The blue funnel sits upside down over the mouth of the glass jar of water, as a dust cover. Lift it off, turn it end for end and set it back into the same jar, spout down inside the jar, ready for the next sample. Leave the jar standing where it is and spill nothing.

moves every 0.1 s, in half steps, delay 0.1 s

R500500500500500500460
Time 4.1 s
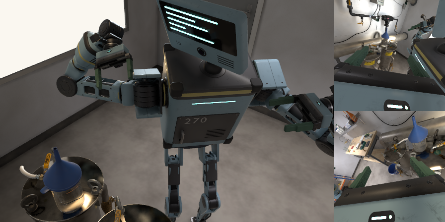C538 R461627455515549414408539506110e404660505 L586624413401514494494500600110e668682447

R497502494501502501460
R492504486504504502460e504496513
R483508470510508505461e508490529
R472512452514512506500e506478519
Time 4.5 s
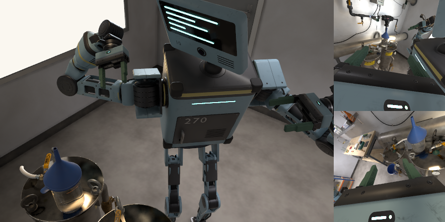C538 R460628452512551415408538509064e404660506 L586624413401514494494500600110e668682447

R464514435518514508500
R457514422518514508500
R452514416518516508500
R452512416518516508500e500448486
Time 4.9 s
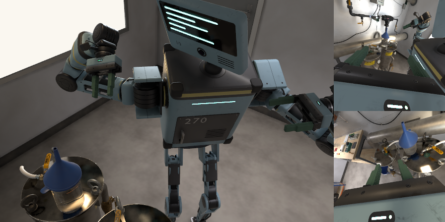C538 R452631438501562422408530523047e404653506 L586624413401514494494500600110e668682447

R450512418519516509500e501444483
R452512419517516509500
R453516418517516509500
R450520418518516508500
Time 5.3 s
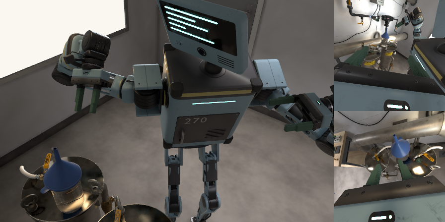C538 R442633420488573432410520537047e404643499 L586624414401514494494500600110e668682447

R453524426518516508500e500466448
R457528433517516509500e508454468
R465528448517516509500e509456475
R470530462517514509500e509466472
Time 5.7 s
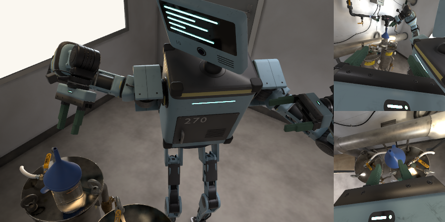C538 R432639404477580445414509550047e404635488 L586624413401514494494500600110e668682447

R480524475512510508500
R488518487507508504500
R496508496504506502500
R499502499501502501500
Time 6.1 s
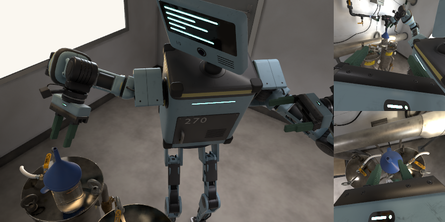C538 R428644399469584454418501557047e406629483 L586624413401514494494500600110e668682447

hold
hold
R500502500500500500496
R499510496
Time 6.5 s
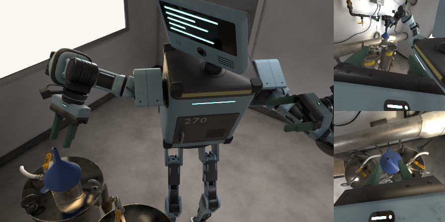C538 R428644399469584455418500557047e406628483 L586624413401514494494500600110e668682447

R496520487500500500496
R492532480500500500496
R488540476500500500496
R489540477500500500496
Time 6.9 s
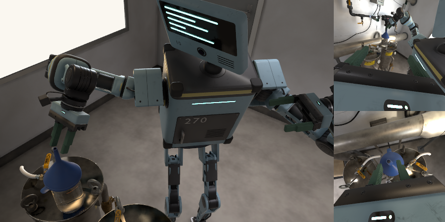C538 R427649396469584455418500557037e406630482 L586624413401514494494500600110e668682447

R489534480500500500496
R492524488499500501496
R495514491499500501496
R497506497500500500496
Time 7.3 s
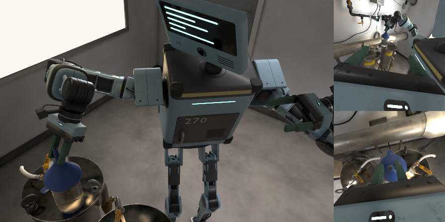C538 R425656392468583455418500557029e405634480 L586624413401514494494500600110e668682447

R500502500500500500496
R500500500500500500496
R500500500500500500496
R500500500500500500496
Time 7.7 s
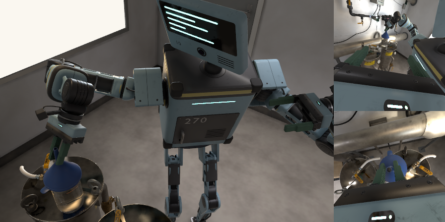C538 R425656392468583455418500557021e404634480 L586624414401514494494500600110e668682447

R500500500500500500496
R500500500500500500496
hold
R500500500500500500496
hold
R500498500 L500500500500500500460
R500488500500500500505 L497500497503500500460
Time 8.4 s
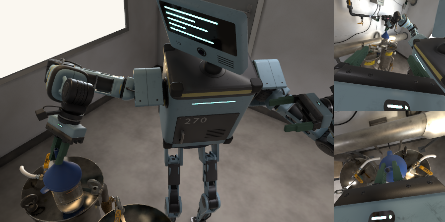C538 R425656392468583455418500557017e404634480 L586624413401514494494500600110e668682447

R500474500 L495500494504498499460
R500454500 L492502491509496497460
R500438500500502497500 L486502488511496498466
R506436500502506487500 L481502482514496498500
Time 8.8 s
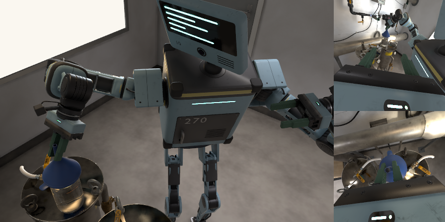C538 R425650392468583455418500557017e405632479 L585624412401515493493496600068e668681447

R517442498502508479500 L475502477514496498500
R533456494502510473500 L473502471514494498500
R547472492503514468500 L471502469514494498500
R563488488503514465500 L471502469514494498500
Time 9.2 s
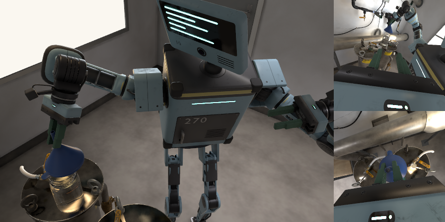C538 R429638391478588458422510562017e409622477 L580624408402518492489486598040e666678443

R574502486503514465500 L470502468514496498500
R581508484503514468500 L470502468514496498500
R585510483504514466500 L471502469514494498500
R585510483503514465500 L473500471514494498500
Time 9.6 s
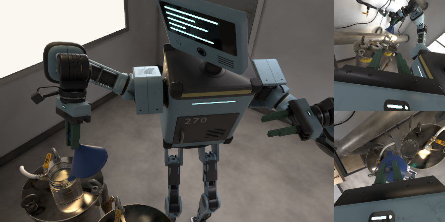C538 R444637389497592462434526570017e413615473 L573625401403521491486475596040e661675438

R585510483503514465500 L471500469514494498500
R584510484501514466500 L470502468514494498500
R585510483503514465500 L470502471513496496500
R587508482503514465500 L470502471514496498500
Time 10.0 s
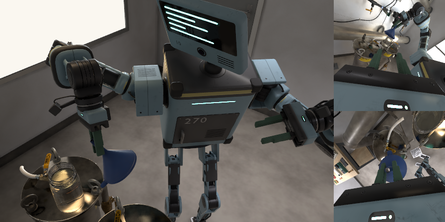C538 R463639385517592464450539578017e416611469 L567625394403523489482465592040e657671434

R587508482504514466500 L470502471514494498500
R585508483501512466500 L470504471514494498500
R584508482501512466500 L467504473514494498500
R583508483503514465500 L465506475513494496500
